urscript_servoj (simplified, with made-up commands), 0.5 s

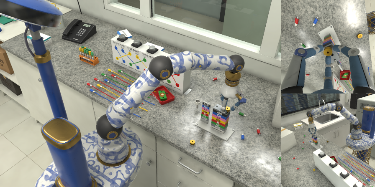R joints 34 38 -2 68 1 74 -157, 511 -326 1057, 0 0 -100, -50 86 -1, 31, tips 0 -23 146, 20 12 146, -20 12 146. Torso joints 555. Base. Camera -529 -692 2036, 58 50 -64, 62 -78 -5
servoj([0.6005, 0.6552, -0.0425, 1.1857, 0.0250, 1.2953, -2.7402])
rq_move(200)
set_thumb([0.000, -0.023, 0.146])
set_index([0.020, 0.012, 0.146])
set_middle([-0.020, 0.012, 0.146])
set_torso([0.555])
set_base([0.000, 0.000, 0.0000])

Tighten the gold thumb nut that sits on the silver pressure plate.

servoj([0.5978, 0.6529, -0.0457, 1.1873, 0.0262, 1.2944, -2.7314])
rq_move(214)
set_thumb([0.000, -0.019, 0.146])
set_index([0.016, 0.010, 0.146])
set_middle([-0.017, 0.010, 0.146])
set_base([0.000, 0.000, 0.0004])
